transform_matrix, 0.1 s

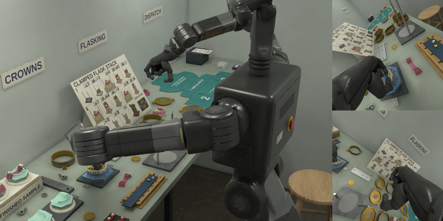R 454 -209 302, 0 0 -100, 100 0 0, 28, tips 16 17 107, 16 77 108, 6 43 74, -10 40 66, -21 39 60. L 520 90 59, 1 -5 -100, -21 98 -5, 4, tips 17 -33 107, 18 -61 108, 6 -43 74, -10 -41 66, -21 -39 59. Base. Camera -383 1159 944, 46 -78 -43, -86 -51 0
right matrix: 0.001 1.000 -0.002 0.454 1.000 -0.001 0.000 -0.209 0.000 -0.002 -1.000 0.302; gripper: 0.028; thumb: 0.016 0.017 0.107; index: 0.016 0.077 0.108; middle: 0.006 0.043 0.074; ring: -0.010 0.040 0.066; little: -0.021 0.039 0.060
left matrix: -0.978 -0.207 0.014 0.520 -0.208 0.977 -0.049 0.090 -0.004 -0.051 -0.999 0.059; gripper: 0.004; thumb: 0.017 -0.033 0.107; index: 0.018 -0.061 0.108; middle: 0.006 -0.043 0.074; ring: -0.010 -0.041 0.066; little: -0.021 -0.039 0.059
base: 0.000 0.000 0.000

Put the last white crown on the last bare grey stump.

right matrix: 0.001 1.000 -0.002 0.453 1.000 -0.001 0.001 -0.209 0.001 -0.002 -1.000 0.301; middle: 0.006 0.044 0.074; ring: -0.010 0.041 0.065
left matrix: -0.983 0.182 -0.015 0.469 0.182 0.982 -0.053 0.066 0.005 -0.055 -0.998 0.056; ring: -0.010 -0.041 0.065; little: -0.022 -0.039 0.059
